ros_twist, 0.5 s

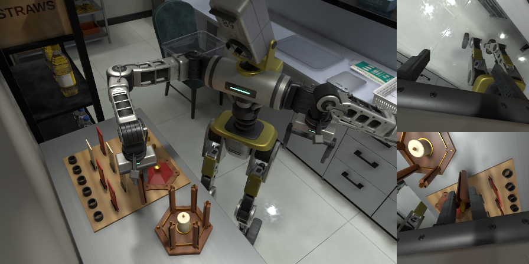R 509 -159 258, 0 0 -100, 77 -64 0, 23. L 220 271 354, 0 0 -100, 0 -100 0, 110. Base. Camera 925 259 1010, -65 -33 -69, -48 88 3

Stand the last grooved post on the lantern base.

right_twist: {linear: {x: 0.021, y: 0.134, z: -0.130}, angular: {x: 0.00, y: -0.01, z: -0.29}}
right_gripper: {position: 0.000}
left_twist: {linear: {x: 0.000, y: 0.000, z: 0.000}, angular: {x: 0.00, y: 0.00, z: 0.00}}
left_gripper: {position: 0.110}
cmd_vel: {linear: {x: 0.000, y: 0.000}, angular: {z: 0.000}}
